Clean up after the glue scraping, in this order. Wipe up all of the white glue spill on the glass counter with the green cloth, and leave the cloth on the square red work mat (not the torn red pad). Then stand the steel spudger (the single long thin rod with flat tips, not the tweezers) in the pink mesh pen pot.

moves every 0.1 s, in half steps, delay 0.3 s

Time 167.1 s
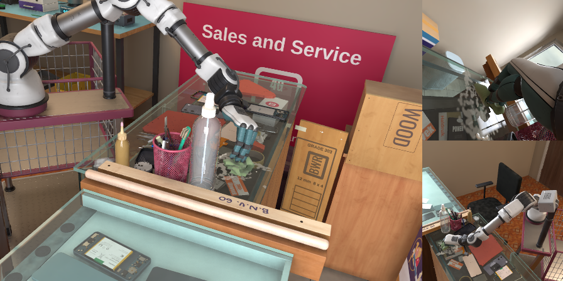C529 R531630469491585448553459425000t514542626i522551626m503550627r487547621e444546550

R526496507
R513496509
R492496515
R476496519e488480504
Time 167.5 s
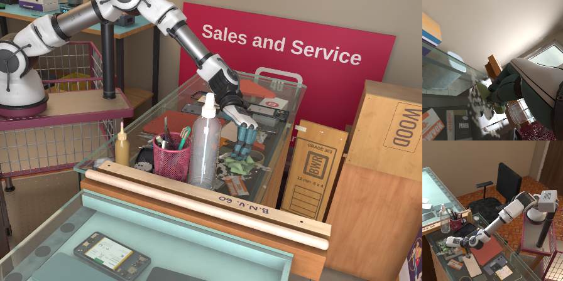C529 R535630472491585448553460425000t514542626i522551626m503550627r487547621e445548550

R473496518e486476494
R495496512
R519498511
R528498511
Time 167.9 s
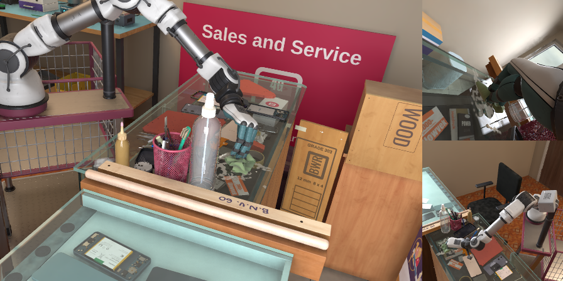C529 R532630475491585448553459425000t514542626i522551626m503550627r487547621e443545550

R518496513
R494496514
R477496516
R479494517
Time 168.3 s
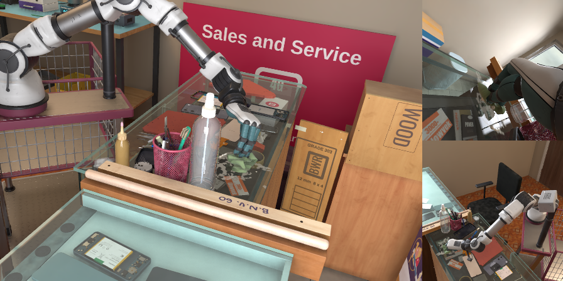C529 R536630478491585448553460425000t514542626i522551626m503550627r487547621e445547549

R495496516e496494496
R513498513
R523496506
R517498503
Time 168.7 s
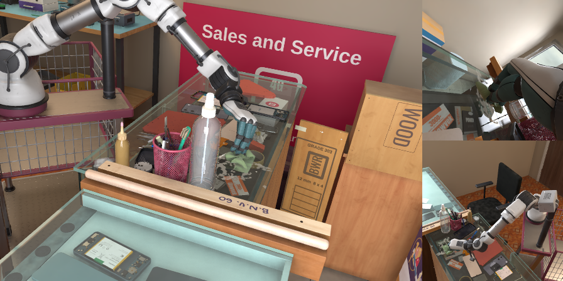C529 R533630481491585448553459425000t514542626i522551626m503550627r487547621e443545551

R505496502
hold
hold
hold
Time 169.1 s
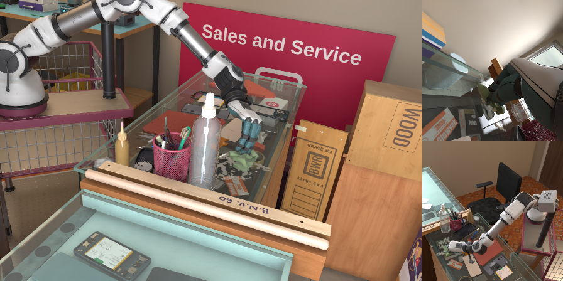C529 R537631482491585448553460425000t514542626i522551626m503550627r487547621e445547550

hold
hold
R498480496
R497462490502500499500
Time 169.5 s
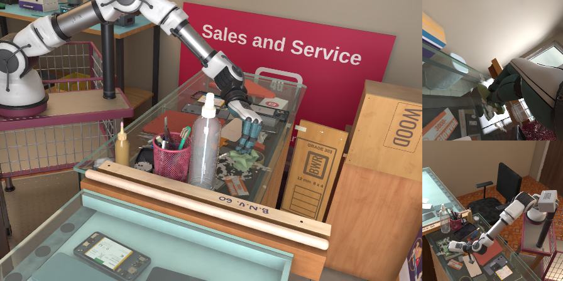C529 R537631482491585448553460425000t514542626i522551626m503550627r487547621e445547550

R499448480506498499500
R500448473513496500500
R503444461522492500500
R506440453529490499500
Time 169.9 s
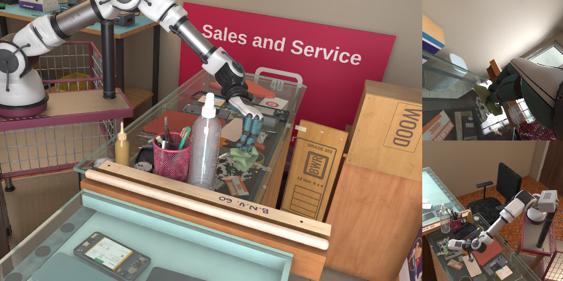C529 R537625480492586449553461425000t514542626i522551626m503550627r487547621e443544548

R513438445533490499500
R521444443533488499500t503516495i498489496m501493497
R528450439533488499500t503518494
R532460444530488498500t503520493i498488495m501492496
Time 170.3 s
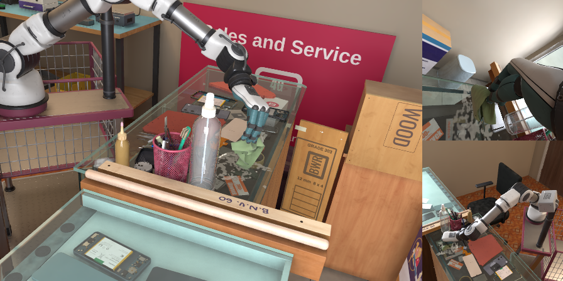C529 R539614471494594466558475422000t513542626i522551626m503550627r487547621e437538534

R528468453526492498500t503522493i497487495
R520476468520494499500t503523491i497486494m502491495
R510486484t503520493i498487495m502492496
Rt503515495i500489496m502494497
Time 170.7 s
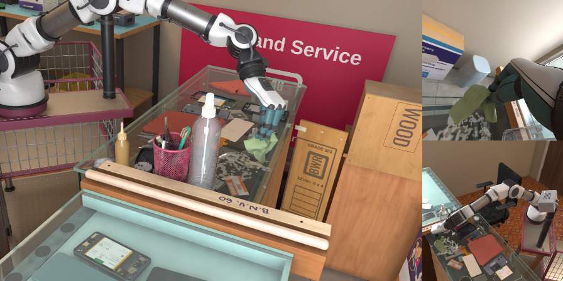C529 R545606460496599486564492423000t513542626i522551626m502550627r487547621e436544515

Rt503513496i499491497
R498498501
hold
hold
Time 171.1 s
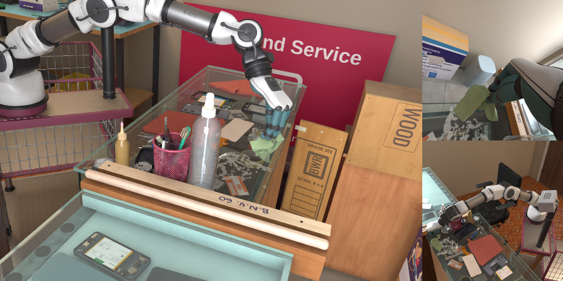C529 R547605458497599491565495424000t514542626i522551626m504550627r487547621e437548512

hold
hold
hold
hold
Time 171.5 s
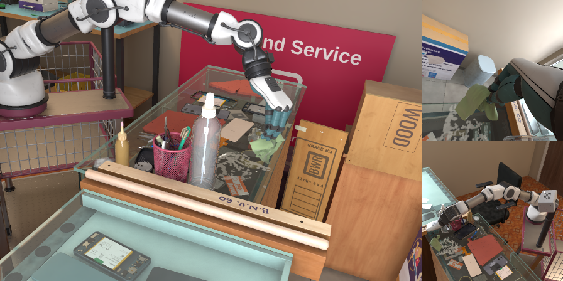C529 R547605458497599490565495424000t513542626i522551626m504550627r487547621e437548512

hold
hold
hold
hold
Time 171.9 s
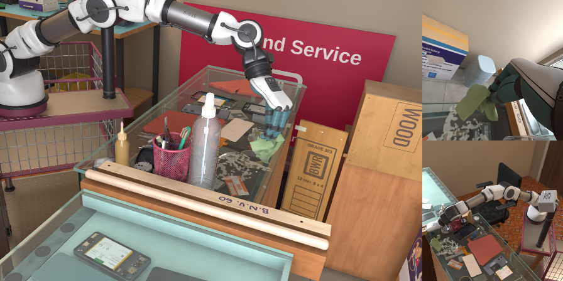C529 R547605458497599490565495424000t513542626i522551626m504550627r487547621e437548512

hold
hold
hold
hold
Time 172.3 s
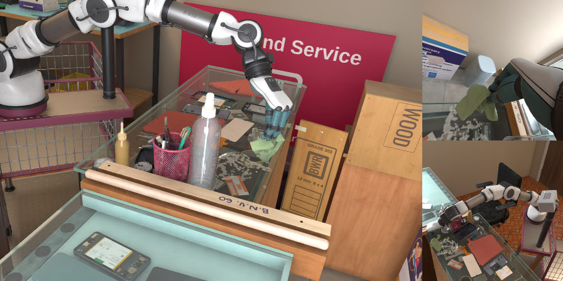C529 R547605458497599490565495424000t513542626i522551626m504550627r487547621e437548512

hold
hold
R480506510
R462518519
